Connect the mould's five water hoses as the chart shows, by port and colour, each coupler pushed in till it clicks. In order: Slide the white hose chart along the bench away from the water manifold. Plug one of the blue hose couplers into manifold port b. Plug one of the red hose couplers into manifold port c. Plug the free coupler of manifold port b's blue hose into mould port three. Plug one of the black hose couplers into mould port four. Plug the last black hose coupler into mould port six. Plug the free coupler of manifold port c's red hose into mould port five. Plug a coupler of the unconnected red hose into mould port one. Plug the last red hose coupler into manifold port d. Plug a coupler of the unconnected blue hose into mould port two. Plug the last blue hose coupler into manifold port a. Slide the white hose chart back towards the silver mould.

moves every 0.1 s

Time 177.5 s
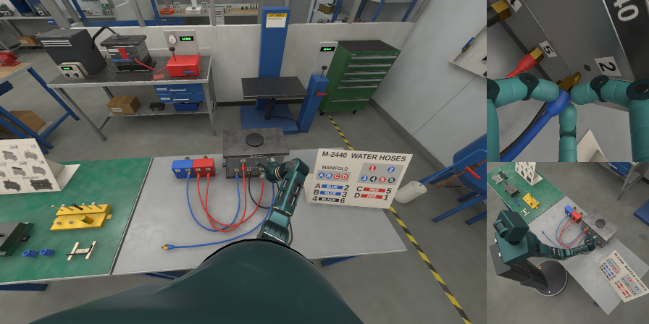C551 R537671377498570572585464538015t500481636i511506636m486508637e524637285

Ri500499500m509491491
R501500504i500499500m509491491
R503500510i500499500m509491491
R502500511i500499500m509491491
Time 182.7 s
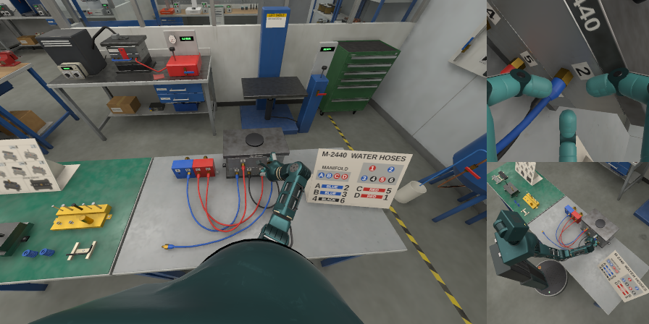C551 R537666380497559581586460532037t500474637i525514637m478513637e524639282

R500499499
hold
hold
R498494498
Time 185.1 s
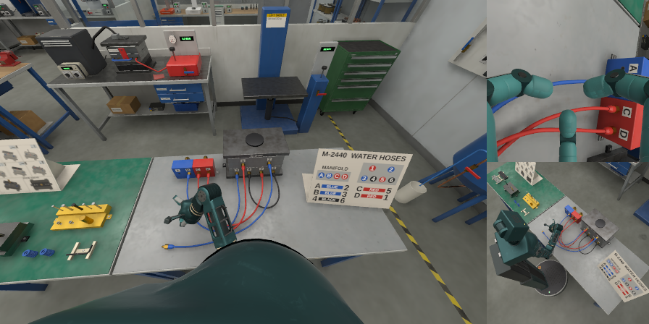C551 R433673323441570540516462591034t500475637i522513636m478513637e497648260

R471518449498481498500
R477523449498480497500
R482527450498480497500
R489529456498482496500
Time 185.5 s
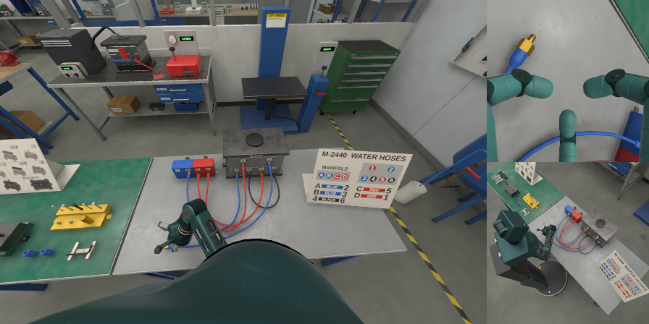C551 R424684300436574520488464593034t500475637i522513636m478513637e497649254

R495528466498485496500
R498522477497489497500
R500515488497494497500
R501508496
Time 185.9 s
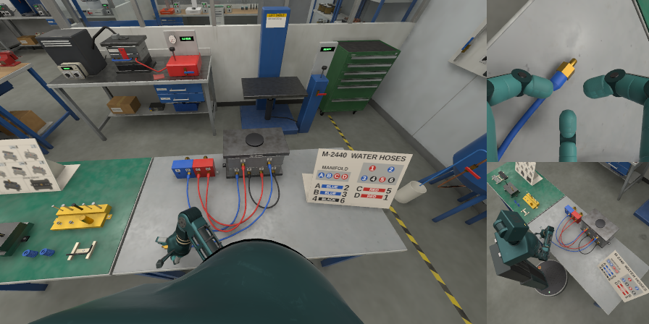C551 R423693291438578509474468591034t500475637i522513636m478513637e497650252

R501502499
hold
hold
R490509502
R481518503500500501500
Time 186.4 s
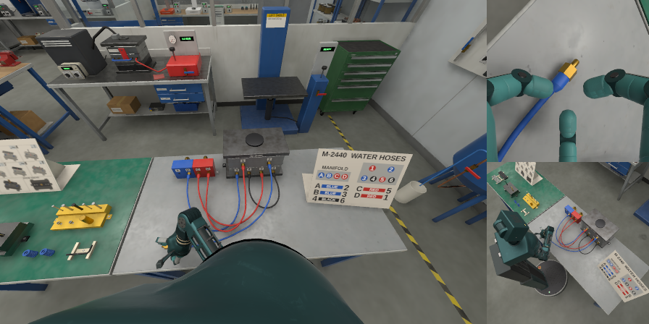C551 R421695292438578509474468591034t500475637i522513636m478513637e496650253

R482520503
R489517502500500501500
R496512501
R499508500t500503500i498499500m503498500
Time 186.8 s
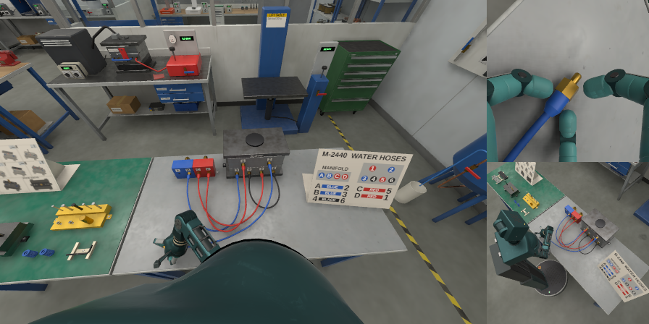C551 R416702292437577509474468591034t500475637i522513636m478513637e493649255

R500504500t500505500i496498500m505497500
R500503500i496498500
R500503500t500504500i496498500m505497500
R500504500t500503500i496497500m505497500
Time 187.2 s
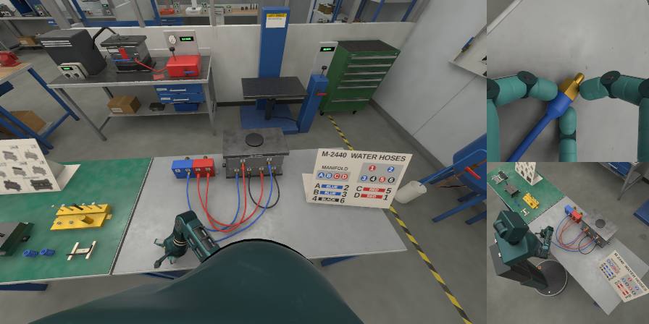C551 R416703293436577509474468591025t500479637i519511636m482510637e493649256

Rt500503500i496498500
R500503500500500500500t500499499i499499499m501500499
Rt500502498i495497497m504498497
hold
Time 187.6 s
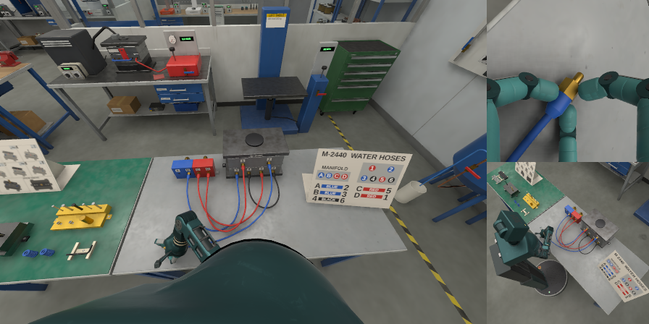C551 R416703293436576509474468591021t500481636i517510636m485509636e493649256

hold
R501502499i497498499
R501498499
R501492499
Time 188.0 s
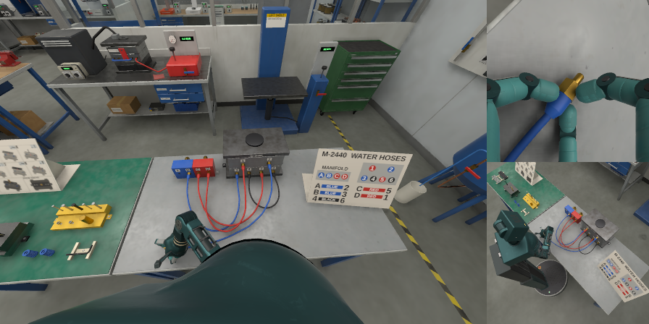C551 R416703292436577509474468591019t500481636i515509635m485508636e493649255

R500484500t500504498i497498499m505497497
R500480500m506496497
R500486500t500505497i497498499m506496496
R500494500t500506497i497498499m507495495
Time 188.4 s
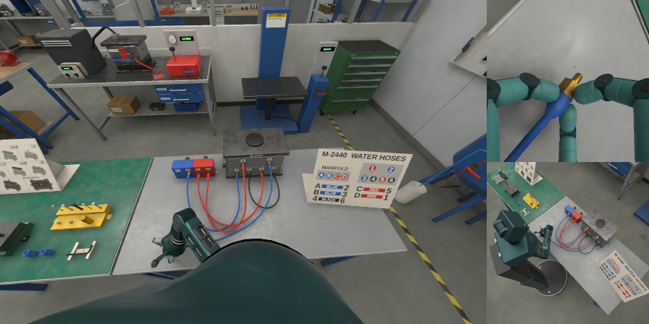C551 R416696292436577509474468591017t500482636i513508634m486508636e493649255

Ri497498499m507495495
Rt500507496i497497499m508494494
R500499501i497497498m509493493
R499491505501502499500t500507495i496497498m510493492
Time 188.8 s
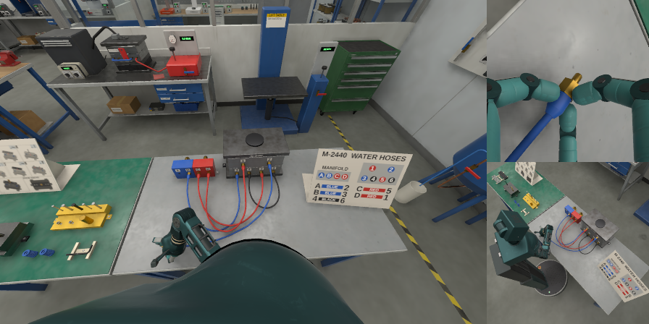C551 R416696293436577509474468591015t500482636i512507634m486508636e493649255

R497482511502505498500t500508495m510492492
R495473524503511496500t500509494i496497499m511492491
R493467536504517493500i496497499m512491490
R492466543506521492500i496497499m512491490
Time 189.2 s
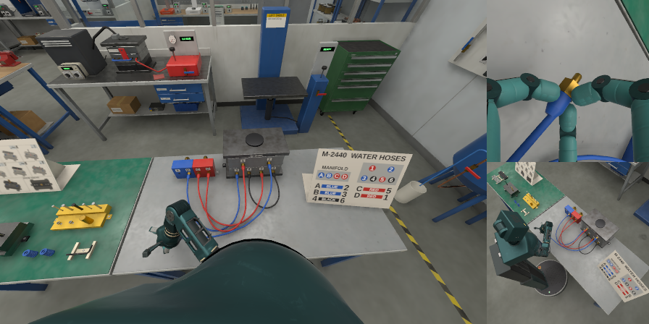C551 R414685303444580522487465593015t500482636i511507633m486508636e489648260

R492467545507522492500i496497499m512491490
R493469545507523493500i496497499m512490490
R493470545508524494500t500509493m511490489
R495472544509524494500i497497499m511490489
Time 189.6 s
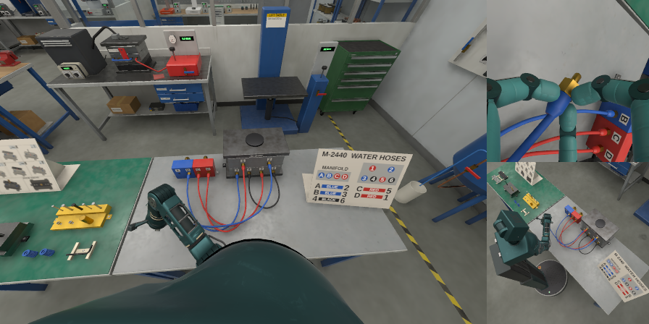C551 R412672323464581547514455588015t500482636i511507634m486508637e478643269

R496473544509525494500i497497499m511490489
R495474543509525496500i497497499m511489489
R495475543509525497500i497497499m511489489
R497476544509525497500i497497499m511489488
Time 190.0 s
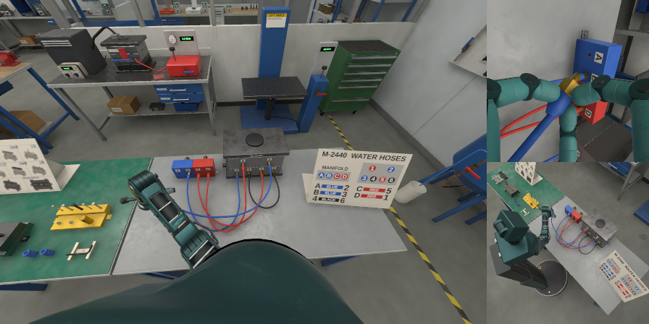C551 R411660343492575565541443571015t500482636i511507634m486508637e467635277

R497475544509525497500t500510493i498497500m511489489
R498474544510524497500i498497500m511489488
R498474542510522498500i498497500m511489488
R499479538509518499500i498498500m511488488
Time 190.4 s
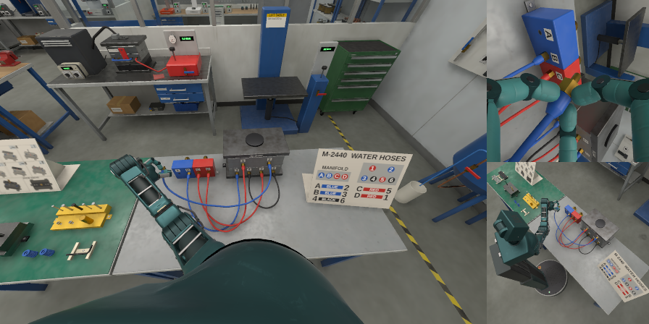C551 R411649363520565573560433543015t500482636i511507634m486508637e456622286

R499485532506512499500i499498501m511488488
R500492522503506499500i499498501m511488488
R500497513502502500500i499498501m511488488
R501500506i499498501m511488488
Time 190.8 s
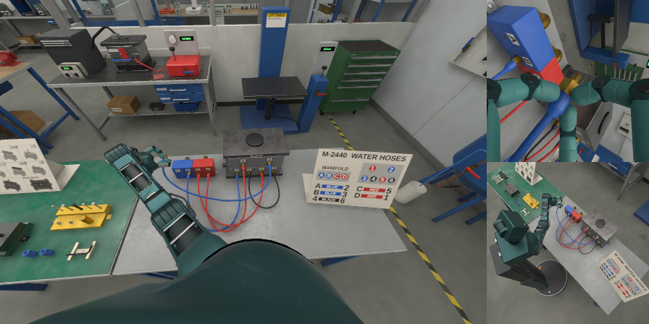C551 R411644373530560574564430532015t500482636i511507634m486508637e452613292

Ri499498501m511488488
Ri500498502m511488488
Ri500498502m511488488
Ri500499502m511488488
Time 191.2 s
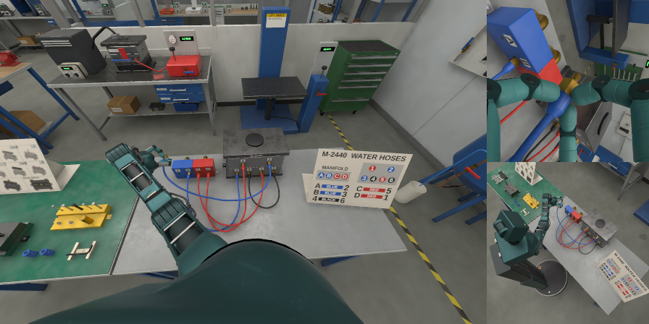C551 R411644373530560574564430531015t500482636i511507634m486508637e452614292

Ri500499501m511488487
Ri500499501m511488487
Rt500510492i500498501m511488487
Ri500498501m511488487
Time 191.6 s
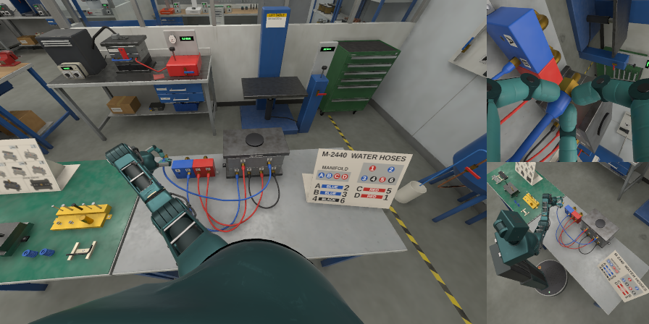C551 R411644373529560575564430531015t500482636i511507634m486508637e452614292

Ri500498502m511488488
R500500500499501500500i500498502m511488488
Ri500498502m511488488
R500499500i500498501m511488487
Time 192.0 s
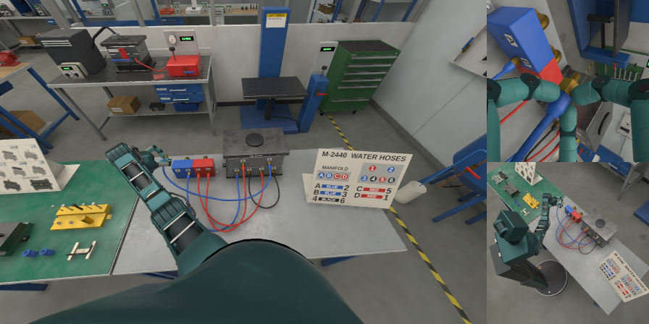C551 R411645373530560574564430532015t500482636i511507635m486508637e452613292

Ri500498501m511488487
Ri500498501m511488487
Ri500498501m511488487
Ri500498501m511488487
Ri500498501m511488487
R500502500i501498501m511488487
R500507499i501498502m511488488e500508499
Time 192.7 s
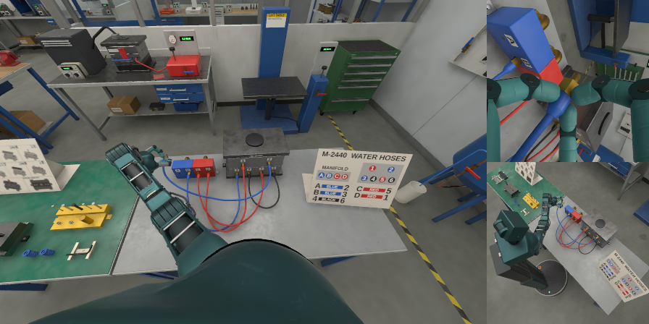C551 R411645373530560574564430532015t500482636i512507634m486508637e452613292

R500513499i500498502m511488488e500515499
R500518500i500498502m511488488e500520500
R500521501i500498501m511488487e500522500
R500526500i500498501m511488487e501524499
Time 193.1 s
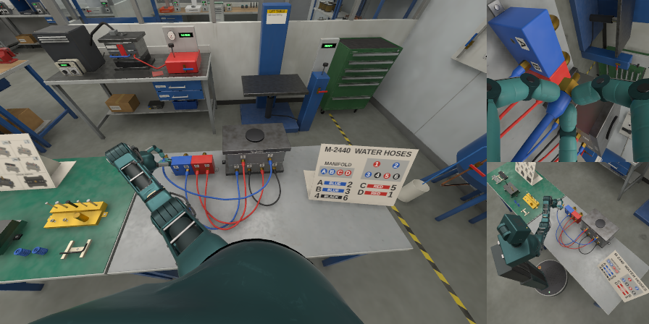C551 R411645373530560574564430532015t500482636i512507635m486508637e452612292

R500528500i500498501m511488487e501524499
R500525500i500498501m511488487e501523499
R500523500i500498501m511488487e500523499
R500522499500500500500i500498501m511488487e500523499
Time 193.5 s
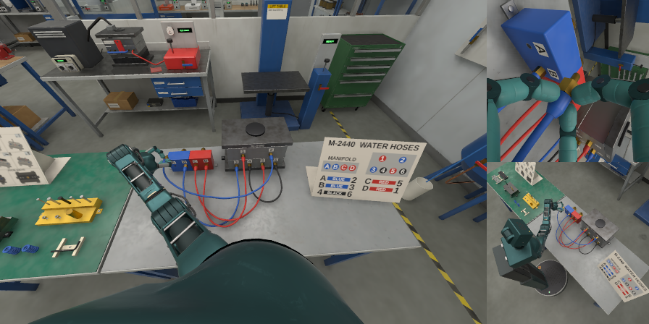C551 R411646373530560574564430531015t500482636i512507635m486508637e452612292

R500521499i500498501m511488487e500522499
R500521500i501498502m511488488e500521500
R501520500i501498502m511488488e500521500
R501520500i501498501m511488487e500521500
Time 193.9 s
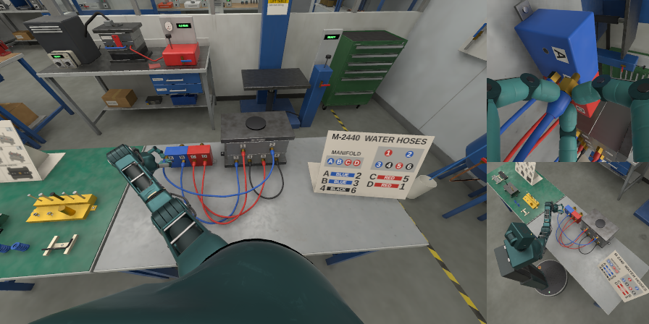C551 R411646373530560574564430532015t500482636i512507635m486508637e452612292

R500521500i500498501m511488488e500521500
R500521500i500498500m511488488e500521500
R500521500i499498500m511488488e500521500
R500521500i499498500m511488488e500521500
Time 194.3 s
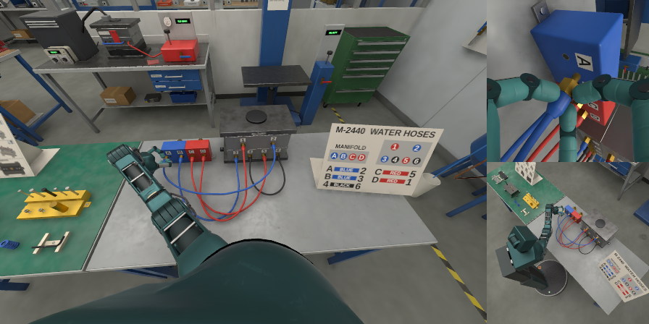C551 R411646373530560574564430532016t500482636i512507636m486508637e452614292

R500521500i500498500m511488488e500521500
R500517500t500510493i500498500m511488488e499520500
R500512500i500498500m511488488e499517500
R500505500t500506496i501499501m508491492
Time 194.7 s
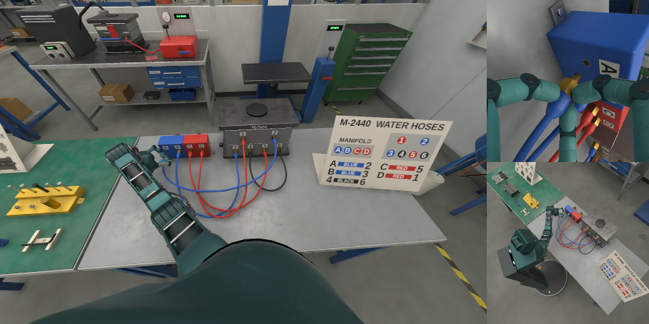C551 R411644373530560574564430532015t500482636i512507635m486508637e452612292

Ri501499501m508491492
Rt500508495i501499501m509491492
Ri501499500m508491491
Ri500499500m508491491
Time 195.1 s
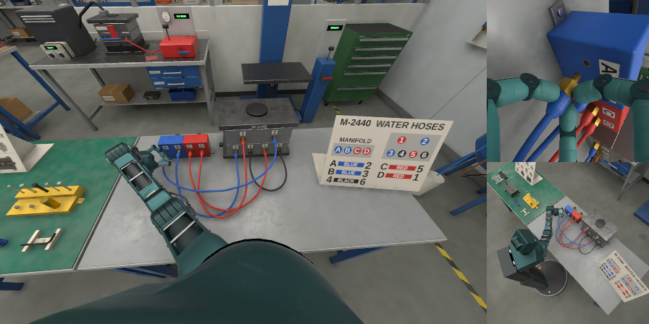C551 R411644373530560574564430532016t500482636i513508636m486508636e452613292

Ri500498500m508491491
R500501503i500498501m508491492
R500501507i500498501m508491492
R500500509i500498500m508491492
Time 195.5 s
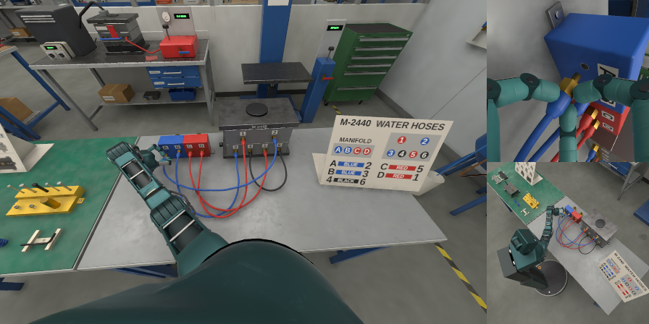C551 R411645376530560574564430531016t500482636i513507636m486508636e452612293

R500500508i500498500m508491492
R499500506i500498500m508491492
R499500504i500498500m508491492
R500500504i500498500m508491492
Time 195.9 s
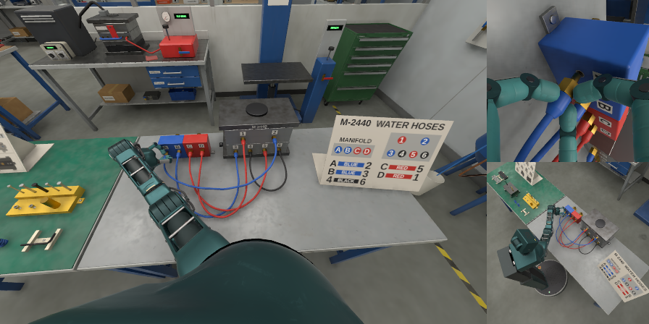C551 R411645378530560574564430532016t500482636i513508636m486508636e451609295

R500499505i500498500m508491492
R500499504i500498500m508491492
R500500502i500498500m508491492
Rt500509494i499497499m509490491
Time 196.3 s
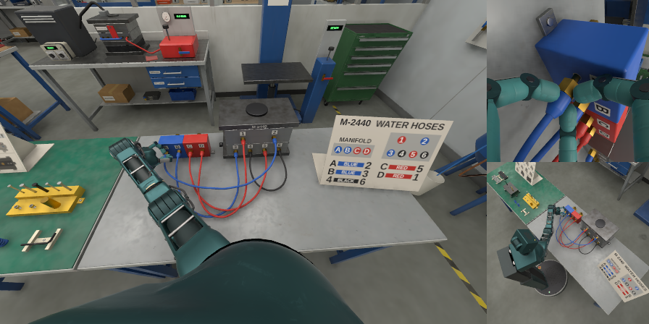C551 R411645379530560574564430531016t500482636i513508636m486508636e451608296

Ri498497499m510489490
Rt500510493i497496498m511489489
R500500501502499500500t500512492i495495496m513488487
R500501501505497500500i494494496m513487486
R500501502507496501500i495495497m514487487
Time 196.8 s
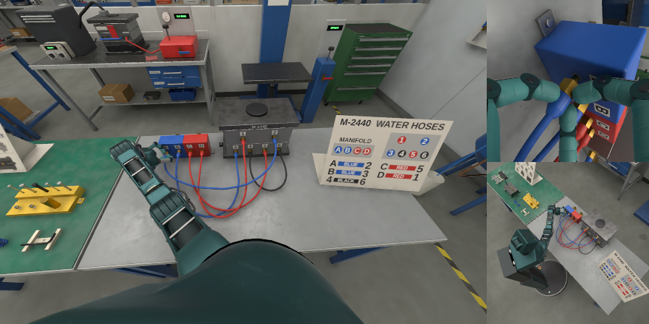C551 R411645379528558577563429530015t500482636i512507635m486508636e452611295

R500501503508496501500t500511492i496495497m514487486
R500500505507497500500i496495498m513487486
R500499509i496496498m513487486
R499499512i497496499m513487487
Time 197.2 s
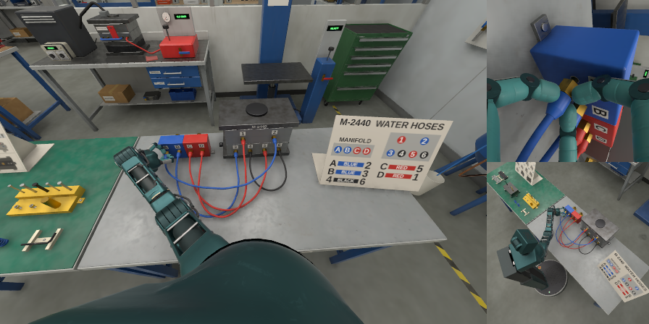C551 R411645381524551582562426527015t500482636i512507635m486508636e454615293

R499500513i497496499m513487487
R500500516i498496500m513487487
R500500519t500511494i491495492m514492489
R499500521
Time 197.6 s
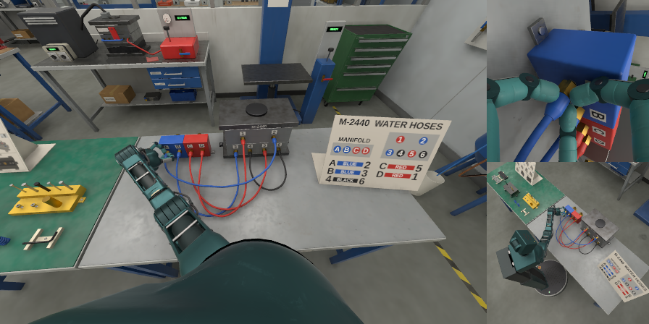C550 R410645384524551583562426527014t500482635i509505632m485508636e453613296

R501501522
R502500519i498499500
Rt500509495i501501504
hold
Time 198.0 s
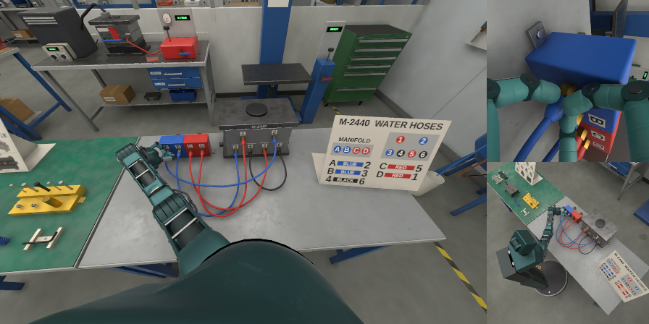C550 R410645385524551582562426528010t500483634i503502625m484509636e453611297

hold
R502499512
R502499507
R502500502
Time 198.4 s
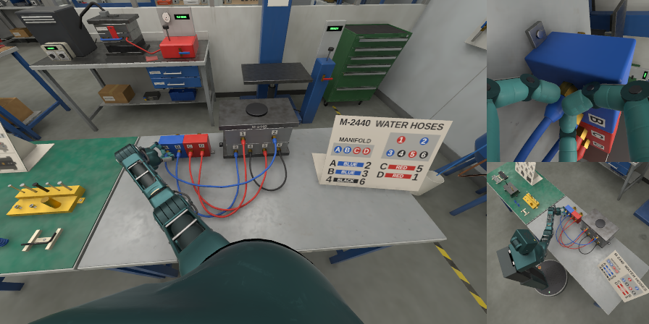C551 R410645383524551583562426527009t500483635i503502626m484509637e453612295

R503500498
R504500495
R503500494t500510494i500500501
R502500494500500500500
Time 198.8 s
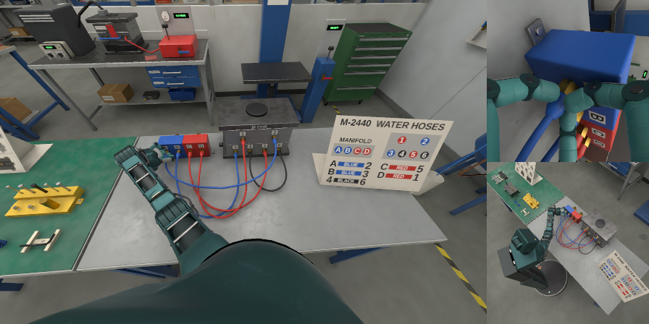C551 R410645381524551583562427527010t500482636i505503628m486508637e454615292

R501500494i498499499
hold
hold
R500500497t500508495m511494492
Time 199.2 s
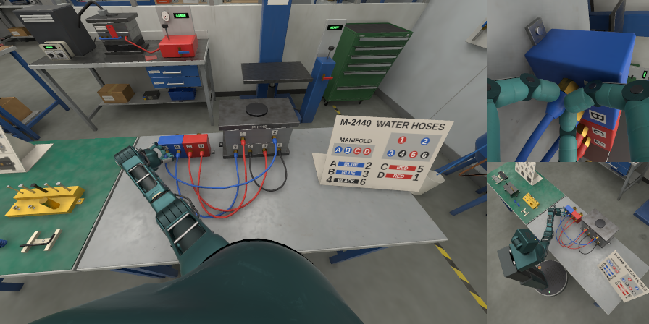C551 R410645381524550583562427527010t500482636i505503628m486508637e454615292

R500500498t500503498i499499499m504498497
R500500499t500499500i501500500m499500500
Rt500498500m499501500
Rt500498500i503502501m498501500
